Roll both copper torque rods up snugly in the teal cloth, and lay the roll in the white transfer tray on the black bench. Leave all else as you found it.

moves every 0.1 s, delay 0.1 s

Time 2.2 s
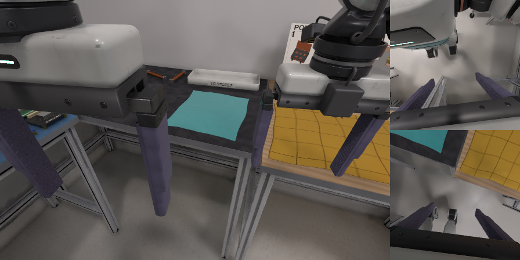C536 R544564310500600500599500484128e603528275 L473548283500600500401500516128e406512298

hold
R500497500 L500497500
R500490500e500490500 L500490500e500491500
R500482500e500482500 L500482500e500482500
R500477500e500478500 L500477500e500478500
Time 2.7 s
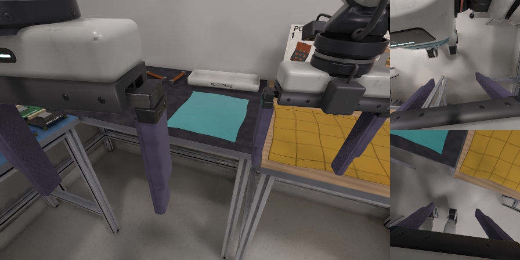C536 R544563310500600500599500484128e603528276 L473547283500600500401500516128e406511298

R500478500e500479500 L500478500e500479500
R500482500e500481500 L500482500e500481500
R500490500e501488500 L500490500e499487500
hold
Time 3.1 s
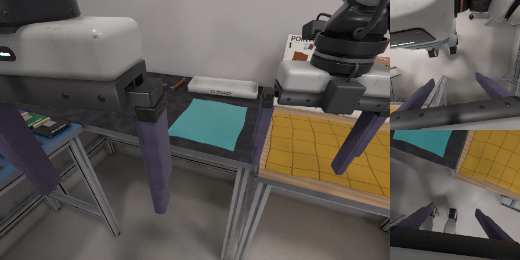C536 R544563310500600500599500484128e603528276 L473548284500600500401500517128e406511298

hold
L500500500
hold
hold
B501500503
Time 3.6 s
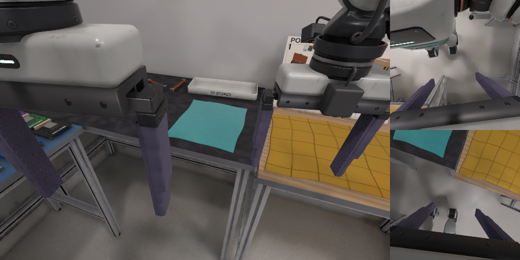C536 R544564310500600500599500484128e603528276 L473548283500600500401500517128e406511298

B504500512
B507500525
R499500501 B511500537
L499500500 B514501547
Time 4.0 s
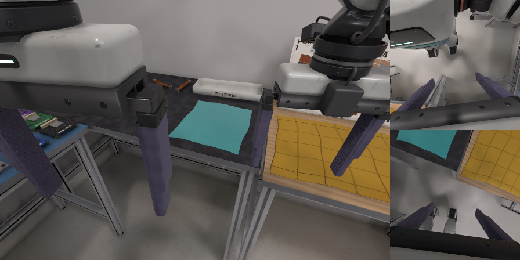C536 R544564310500600500599500484128e602528278 L473548283500600500401500517128e405511297

B517501556
B519501564
B520501570
R499500500 B521502574
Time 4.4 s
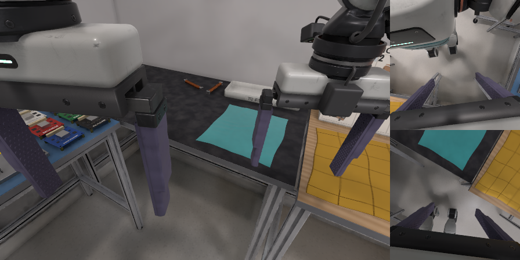C536 R544564310500600500599500484128e601528280 L473548283500600500401500516128e403511296

L499500500 B522502576
B522501575
B521501573
B520501569
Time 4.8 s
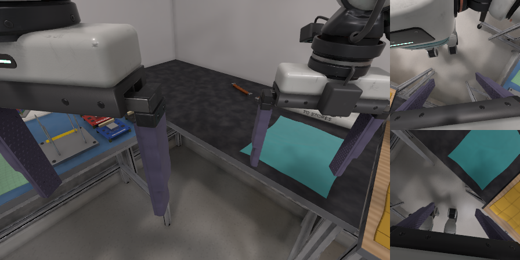C536 R544564310500600500599500484128e601528280 L473548283500600500401500516128e403511296

B518501562
B516501554
B513501545
R501500500 B510501534
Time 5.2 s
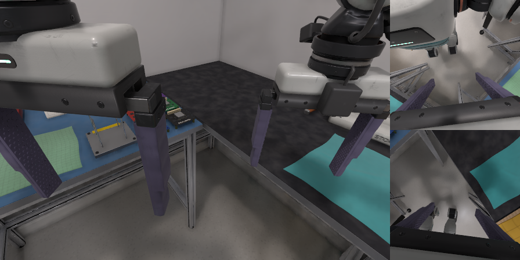C536 R544564310500600500599500484128e601528278 L473548283500600500401500517128e404511297

B506500522
L501500500 B503500510
R501500499 B505500500
L501500500 B513500494
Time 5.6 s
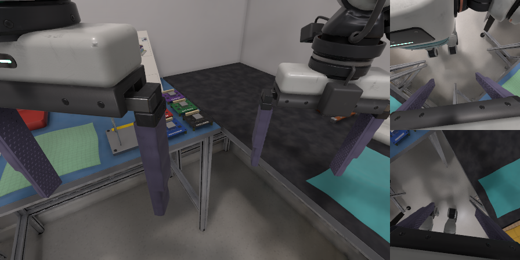C536 R544564310500600500599500484128e603528276 L473548284500600500401500517128e406512298

B524500489
B535499485
B544499481
R501500501 B551499477
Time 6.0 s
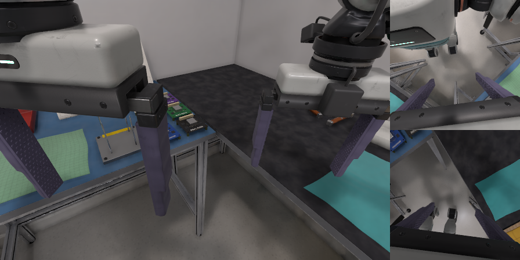C536 R544564310500600500599500484128e604528278 L473548284500600500401500517128e407511301

R501500500 B558499474
B562498473
B565498472
B566498471
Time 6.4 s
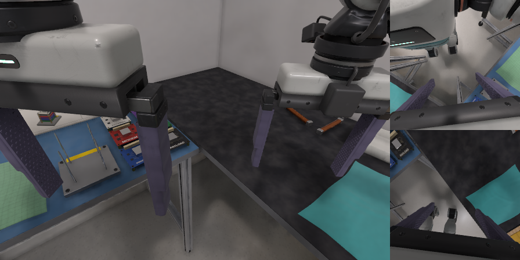C536 R544563310500600500599500484128e604528278 L473548284500600500401500517128e408511302

B565499471
B562499472
B558498474
B552498477
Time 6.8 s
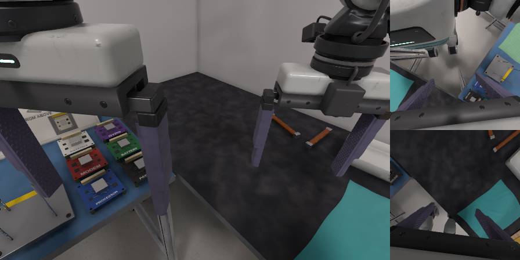C536 R544563310500600500599500484128e604528277 L473548284500600500401500517128e407511301

B544499480
B535500484
R499499499 B526500489
B515500493
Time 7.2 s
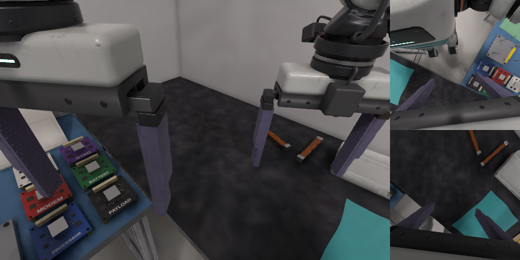C536 R544564310500600500599500484128e603528276 L473548283500600500401500517128e406511299

B505500496
B500500494
B499500485
B500500475
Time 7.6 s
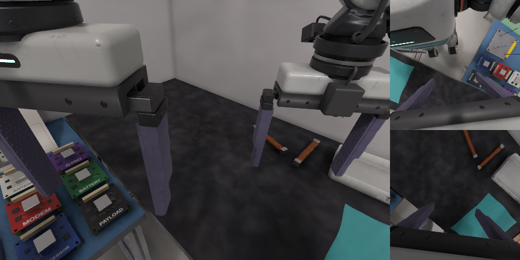C536 R544563310500600500599500484128e603528275 L473548284500600500401500517128e407511299

B501500465
R501500500 B501500457
L501500500 B500500449
B500500442
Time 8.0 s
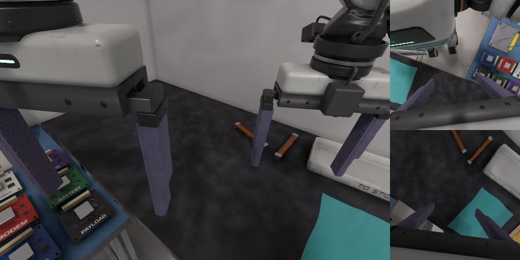C536 R544563310500600500599500484128e604528273 L473548284500600500401500517128e408511300

B500500435
B500500430
B500500426
R501500499 B500500423
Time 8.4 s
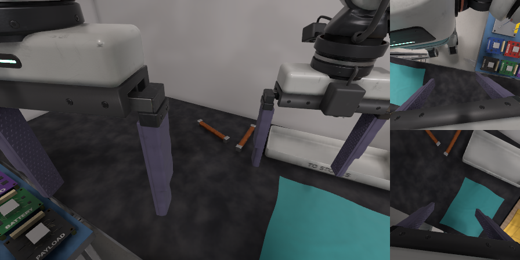C536 R544563310500600500599500484128e605528272 L473548284500600500401500517128e409511300

B500500421
B500500421
B500500421
B500500423
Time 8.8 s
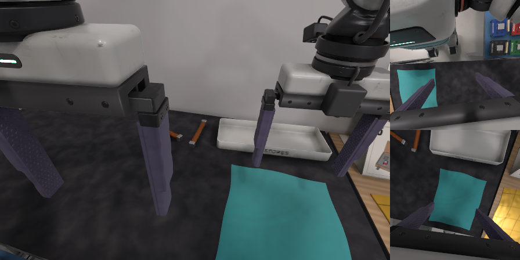C536 R545563310500600500599500483128e605528272 L473548284500600500401500517128e409511301

B500500426
B500500430
B500500435
B500500441
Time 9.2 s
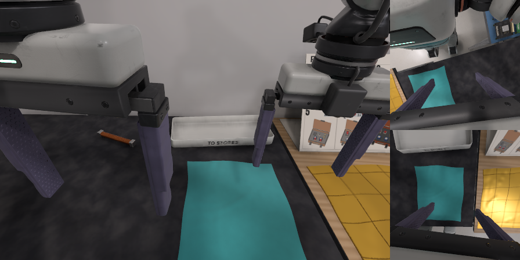C536 R544563310500600500599500484128e605528273 L473548284500600500401500517128e408511300

B500500448
R499500500 B500500456
B500500465
R499500501 B500500474
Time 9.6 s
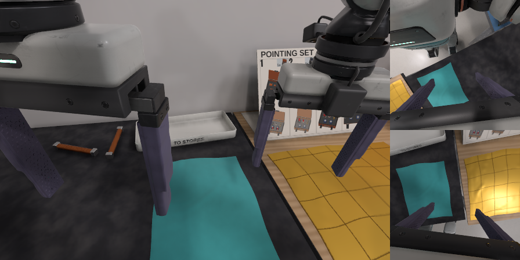C536 R544564310500600500599500484128e604528274 L473548284500600500401500517128e407511299

B500500484
L499500500 B500500493
R499500500
hold
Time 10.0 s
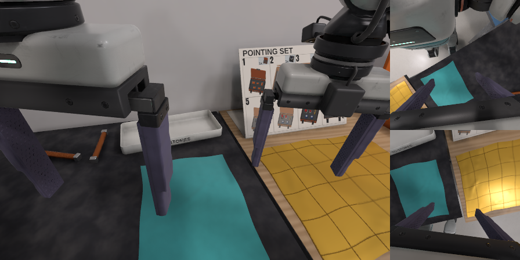C536 R544564310500600500599500484128e603528276 L473548284500600500401500517128e406511298

hold
hold
L492504507500496500496e488501494
L483508516500491500489e475500486
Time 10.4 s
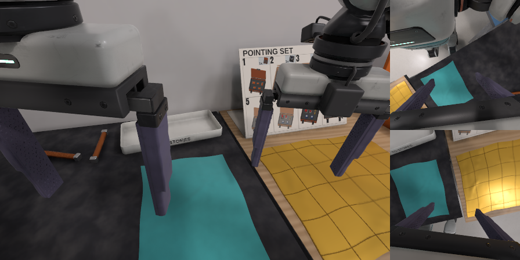C536 R544564310500600500599500484128e603528276 L473548284500600500401500516128e404512297

L474512524500485500500e466500478
L468515529500482500482e462502473
L464517532500480500500e466510476
L464517534501480500493e471517481
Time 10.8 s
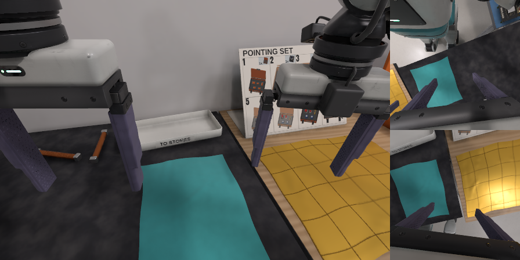C536 R544564310500600500599500484128e603528276 L460554295500600499400500492110e389514287

L463518534501480500500
L463518534501479501492
L463518534500479501500
L464517534500479501493
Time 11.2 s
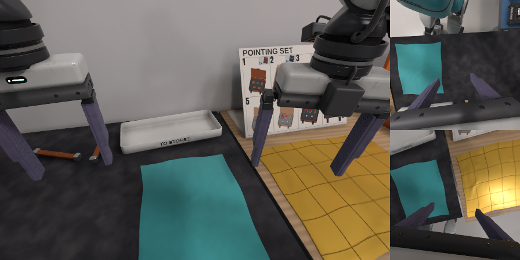C536 R544563310500600500599500484128e603528276 L444562310500600499408500462095e380522280

L463517534501479501500
L463518534501480501492
L464518535501480500500e493506492
L464517535501479500493
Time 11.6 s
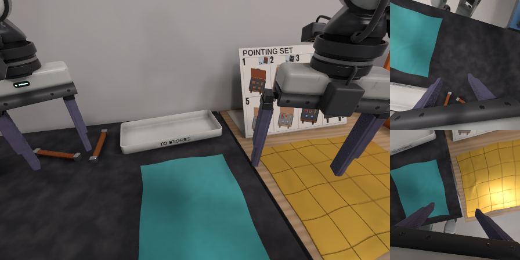C536 R544563310500600500599500484128e603528276 L428570325500600499424499435080e376527277

L464517534501479501500
L464518534501479501493
L463518535501479501500
L464517535501480501492
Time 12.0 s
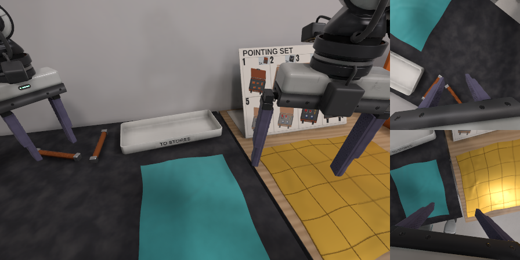C536 R544563310500600500599500484128e603528275 L412578339501600499448499415066e376529277

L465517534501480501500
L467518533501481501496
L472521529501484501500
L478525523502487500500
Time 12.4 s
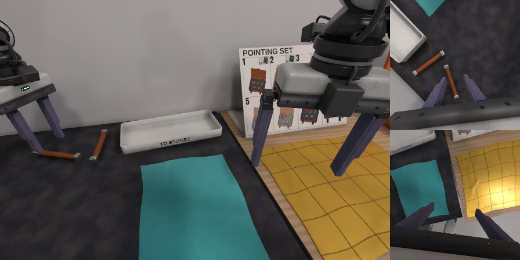C536 R544563310500600500599500484128e603528276 L396586353500600499475499403054e380531283

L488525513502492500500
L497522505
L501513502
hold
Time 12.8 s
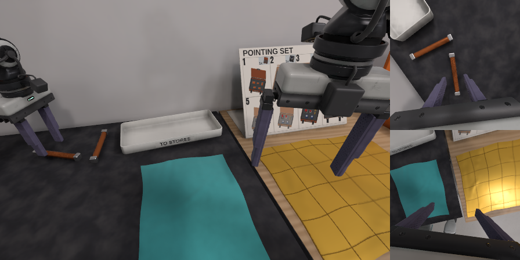C536 R544563310500600500599500484128e603528276 L392596358500600500485500401054e380534284

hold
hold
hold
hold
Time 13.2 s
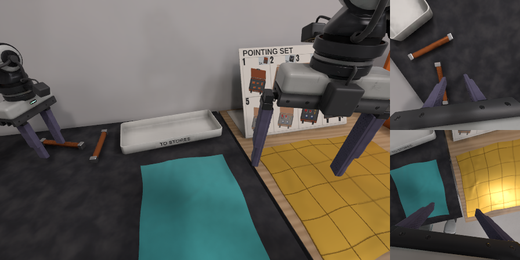C536 R544563310500600500599500484128e603528276 L392596358500600500484500401054e380534284

L500491501
L499482505502500501490
L495480520509499503500
L491485535516498505484
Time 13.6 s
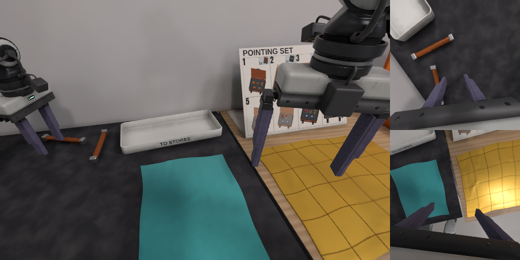C536 R544563310500600500599500484128e603528276 L391591360499600504485503401054e381532284

L490496540517499505500e500497499
L492508535514500505500
L494516522509500503500
L497518510
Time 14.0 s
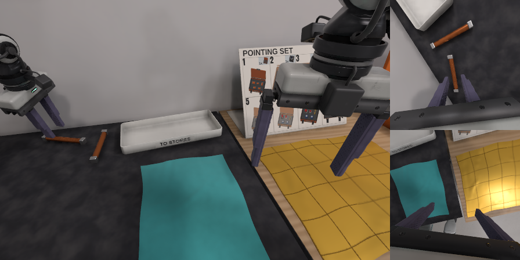C536 R544563310500600500599500484128e603528276 L388591375492597525485523404038e381533285

L498511504
hold
hold
hold
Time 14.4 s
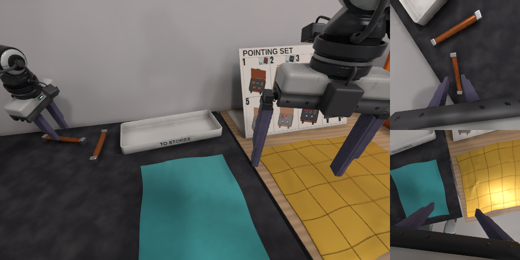C536 R544563310500600500599500484128e603528276 L387595377492596526485525404038e381534285

L503503496
L506507494
L504511497
L501513501500500500462
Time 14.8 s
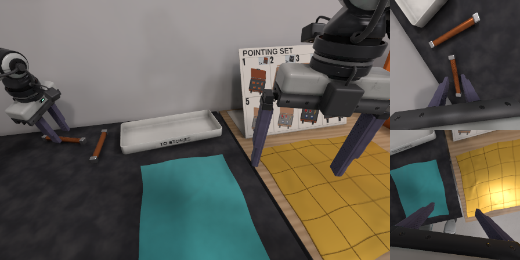C536 R544563310500600500599500484128e603528276 L389598376492596527485525404038e380535284

L499514503
L499512504
L499507502
hold
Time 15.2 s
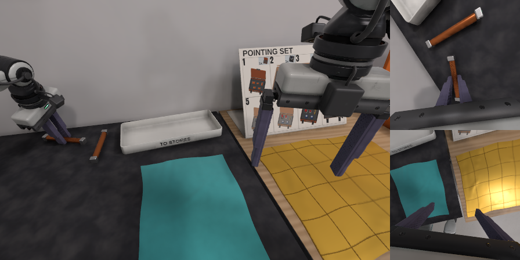C536 R544563310500600500599500484128e602528276 L388601377492596527485526404017e381536285

hold
R502502511500504500492e499496500 L500493501
R504503524500508500475e498488499 L501480500
R507503536500511500500e493479500 L507466497500499500500
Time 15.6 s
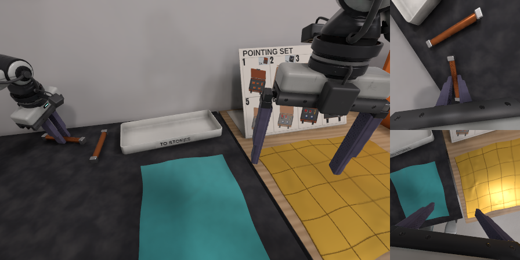C536 R545564315500600500597500478128e602526275 L388598377492596527485525404017e381535284

R510504544500514500460e488476502 L515461492
R511505550501517500460e482478505 L528473487500498500500
R511505551501518500462e476487510 L541489481500496500500
R510504547501520500500 L548497478499495500500
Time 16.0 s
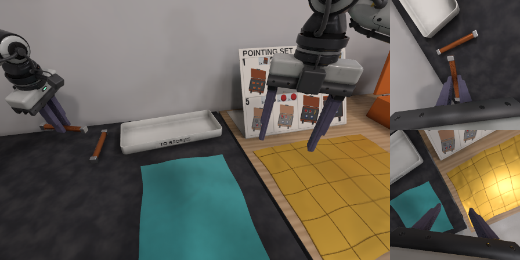C536 R550566335500600499589500455067e594517278 L400587371490596527488526404017e380531283

R509504540501523500486 L550499477499496499500
R505503526502525499500 L550500477500496499500
R502502514502525499487 L550501477500496499500
R501501506501525500500 L551500477499496499500e512495512
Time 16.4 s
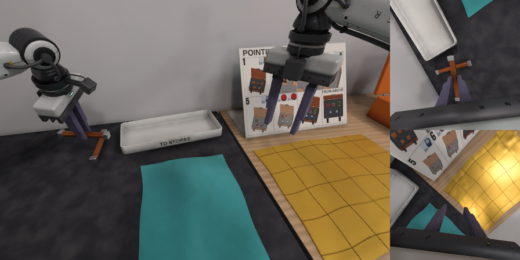C536 R552567347500600499567500426040e585517283 L422586361489596526495526404017e382530285

R501501502501524500494 L551500477499496500500e516492515
R500500500501519500500 L550500477500496500500e518494516
R500499499500513500500 L550501477500496499500e521494517
R500500499500506500500 L549501477499496499500
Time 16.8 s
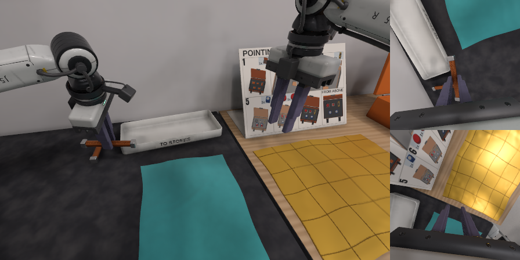C536 R552567348500600500543500410034e585517283 L444587351488596525501526403017e390527292

R500500500500502500500 L550500478499496500500
L550500478500496500500
L550500477500496500500
L549500477500496499500
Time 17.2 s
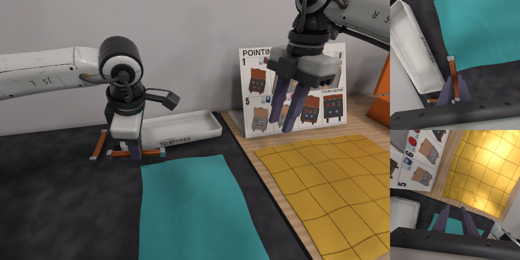C536 R552567348500600500541500409034e585517282 L466587341486596524507525404017e404525301

L550500477500496499500
L550500477500496500500e544493514
L548501478500496500500e545493511
L541508482500496499500
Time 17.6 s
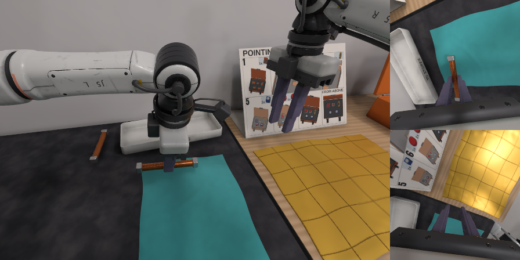C536 R552568348500600500541500409034e585517282 L487587331484596523514526404017e424523307

L532517485500497499500
L518524492
L506527498
R499500500 L500522500
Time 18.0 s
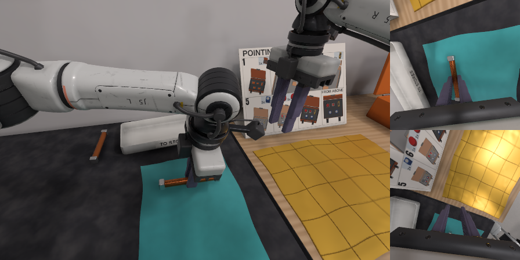C536 R552568348500600500541500409034e585517282 L496597327484596523517525405017e432527310

L499515500500500500515
L500507500500500500507
hold
L500499500
